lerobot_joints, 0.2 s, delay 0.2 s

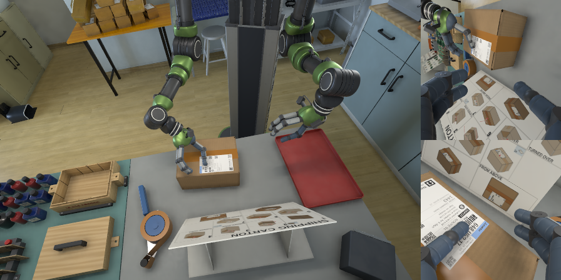R joints -1 4 78 50 -90 -4, 549 -39 922, 57 63 -53, 82 -45 35, 58, tips 0 -37 145, 12 38 146, -12 38 147. L joints 26 -15 122 13 -106 -83, 394 225 1018, 39 -69 -60, -29 53 -80, 59, tips 0 39 146, 12 -38 146, -12 -38 147. Torso joints 776. Base. Camera 885 228 1611, -53 -30 -79, -36 93 -11
{"right_j1.pos": -1.4, "right_j2.pos": 4.4, "right_j3.pos": 78.3, "right_j4.pos": 50.3, "right_j5.pos": -89.6, "right_j6.pos": -3.7, "right_grip.pos": 46, "right_thumb_x.pos": 0.0, "right_thumb_y.pos": -37.5, "right_thumb_z.pos": 145.1, "right_index_x.pos": 11.5, "right_index_y.pos": 38.0, "right_index_z.pos": 146.3, "right_middle_x.pos": -11.5, "right_middle_y.pos": 37.8, "right_middle_z.pos": 146.5, "left_j1.pos": 26.0, "left_j2.pos": -15.3, "left_j3.pos": 122.2, "left_j4.pos": 13.2, "left_j5.pos": -105.6, "left_j6.pos": -83.1, "left_grip.pos": 47, "left_thumb_x.pos": 0.0, "left_thumb_y.pos": 38.7, "left_thumb_z.pos": 145.5, "left_index_x.pos": 11.5, "left_index_y.pos": -37.6, "left_index_z.pos": 146.4, "left_middle_x.pos": -11.5, "left_middle_y.pos": -37.7, "left_middle_z.pos": 146.6, "t1.pos": 776.0, "forward.pos": 0.0, "left.pos": 0.0, "turn_left.pos": 0.0}

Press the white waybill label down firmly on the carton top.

{"right_j1.pos": -1.6, "right_j2.pos": 3.8, "right_j3.pos": 80.5, "right_j4.pos": 49.1, "right_j5.pos": -90.1, "right_j6.pos": -2.4, "right_grip.pos": 49, "right_thumb_x.pos": 0.0, "right_thumb_y.pos": -40.6, "right_thumb_z.pos": 145.5, "right_index_x.pos": 11.5, "right_index_y.pos": 38.4, "right_index_z.pos": 146.4, "right_middle_x.pos": -11.5, "right_middle_y.pos": 37.6, "right_middle_z.pos": 146.5, "left_j1.pos": 25.9, "left_j2.pos": -15.3, "left_j3.pos": 122.3, "left_j4.pos": 13.2, "left_j5.pos": -105.8, "left_j6.pos": -83.0, "left_grip.pos": 47, "left_thumb_x.pos": 0.0, "left_thumb_y.pos": 39.0, "left_thumb_z.pos": 145.6, "left_index_x.pos": 11.5, "left_index_y.pos": -38.0, "left_index_z.pos": 146.4, "left_middle_x.pos": -11.5, "left_middle_y.pos": -38.1, "left_middle_z.pos": 146.7, "t1.pos": 775.3, "forward.pos": 0.1, "left.pos": -0.1, "turn_left.pos": 0.0}
